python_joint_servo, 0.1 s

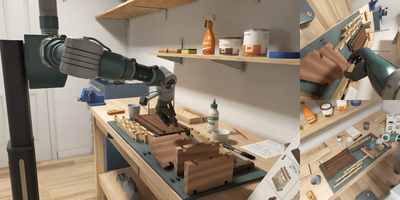R joints 86 88 -101 110 110 -45 -94, 469 -330 149, 49 -13 -86, -2 99 -17, 36, tips 15 21 125, 21 72 126, 4 72 125, -12 73 122, -27 75 109. Torso joints 807. Base. Camera -15 -1171 448, 41 89 -21, 91 -42 1
arm.servo_j([1.505, 1.529, -1.761, 1.919, 1.914, -0.781, -1.632])
arm.gripper.move(0.036)
arm.move_thumb(0.015, 0.021, 0.125)
arm.move_index(0.021, 0.072, 0.126)
arm.move_middle(0.004, 0.072, 0.125)
arm.move_ring(-0.012, 0.073, 0.122)
arm.move_little(-0.027, 0.075, 0.109)
torso.move(0.807)
base.move(0.000, 0.000, 0.000)

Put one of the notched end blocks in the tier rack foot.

arm.servo_j([1.527, 1.417, -1.778, 1.965, 1.644, -0.862, -1.312])
arm.move_middle(0.004, 0.072, 0.126)
torso.move(0.812)
